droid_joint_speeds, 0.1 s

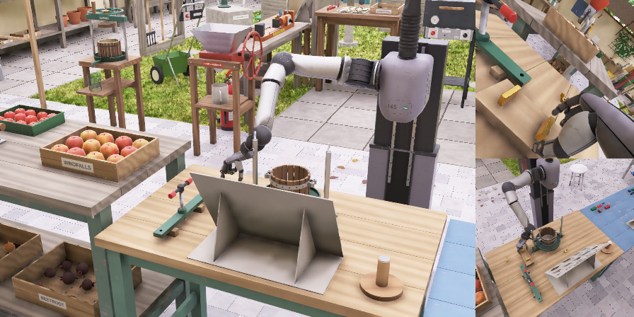R joints 121 65 16 90 59 56 -44, 451 -500 61, 17 0 -98, -1 -100 0, 32, tips 13 9 105, 13 70 105, 5 37 62, -8 34 56. Torso joints 777. Base. Camera 2060 316 938, -82 -40 -40, -43 90 -2

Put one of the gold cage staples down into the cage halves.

[0.00, 0.00, 0.00, 0.00, 0.00, 0.00, 0.00, 0.61, 0.000, 0.000, 0.000, 0.000, 0.000, 0.000, 0.000, 0.000, 0.000, 0.000, 0.000, 0.000, 0.000, 0.000, 0.000, 0.00]
